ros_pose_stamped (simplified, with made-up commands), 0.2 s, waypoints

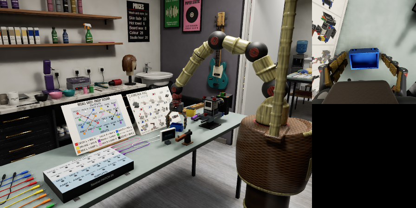R 634 57 28, -1 0 -100, -95 -32 1, 110. Base. Camera -240 1340 629, 61 -74 -27, -77 -64 -1
pose: {position: {x: 0.6335, y: 0.0570, z: 0.0276}, orientation: {x: 0.812, y: -0.584, z: -0.002, w: 0.003}}
gripper: {position: 0.1098}
base: {forward: 0.0000, left: 0.0000, turn_left: 0.000}

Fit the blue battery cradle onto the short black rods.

pose: {position: {x: 0.6333, y: 0.0569, z: 0.0242}, orientation: {x: 0.812, y: -0.584, z: 0.000, w: 0.002}}
base: {forward: 0.0000, left: 0.0001, turn_left: 0.000}
